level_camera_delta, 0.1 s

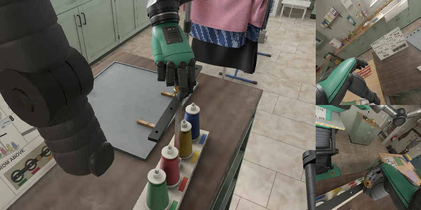R 46 342 492, 3 100 -1, 26 -1 -96, 18, tips 15 30 124, 23 62 125, 6 64 126, -10 40 60, -21 40 55. L -79 57 77, 0 100 -1, 94 0 -34, 96, tips 15 12 123, 21 -106 124, 4 -106 125, -13 -107 122, -28 -104 102. Base. Camera 621, -1 62 79, 100 1 0

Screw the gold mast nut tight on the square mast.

R501500499499546500485t502511497i500495499m500494498r500501498l500501498 L500500499500500500500 B500500500
